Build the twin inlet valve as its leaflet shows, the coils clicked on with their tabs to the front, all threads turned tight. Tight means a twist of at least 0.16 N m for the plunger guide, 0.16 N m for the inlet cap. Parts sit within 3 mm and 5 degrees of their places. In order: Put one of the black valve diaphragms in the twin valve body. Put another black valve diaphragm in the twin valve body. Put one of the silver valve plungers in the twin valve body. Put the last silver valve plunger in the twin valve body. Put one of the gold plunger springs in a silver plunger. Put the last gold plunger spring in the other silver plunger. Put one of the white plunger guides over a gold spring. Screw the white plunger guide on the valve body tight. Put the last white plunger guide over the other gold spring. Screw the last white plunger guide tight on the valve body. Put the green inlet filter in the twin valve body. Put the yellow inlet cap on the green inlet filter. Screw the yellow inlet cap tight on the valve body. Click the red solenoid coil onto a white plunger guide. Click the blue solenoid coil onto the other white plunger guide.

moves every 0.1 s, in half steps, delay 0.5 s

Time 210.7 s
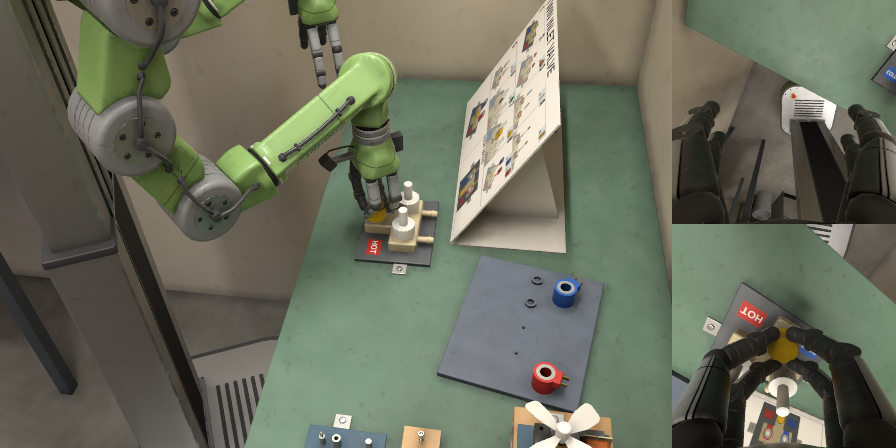C544 R497710484500600500472500596005t519489645i518510645m482510646r482490646e436661439 L477678553500600500524500403126t518574647i518426647m482426647r482574647e407641534

Rt499510496i500484493m500482492r500518492
Rt500503499i500494498m500494498r500506498
Rt500499500i500501500m500501500r500499500
R499498496500530500500t500499500r500498500
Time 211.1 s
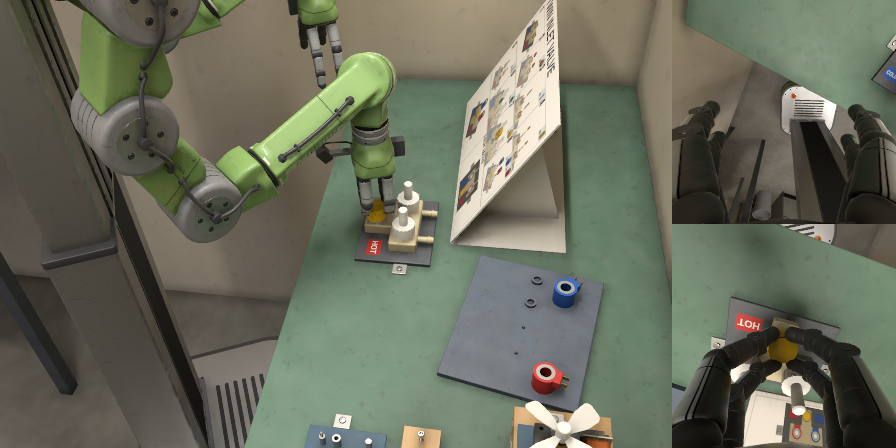C544 R497710484500600500489500599004t519489645i518509645m482509646r482490646e436661439 L477678553500600500524500403126t518574647i518426647m482426647r482574647e407641534

Rt500498499i500502500m500501499r500497500
Rt500498499i500503500m500501499r500496500
Rt500495500i500508501m500506499r500491501
Rt499492502i500511502m500508500r500488502
Ri500514503m500509500r500486502
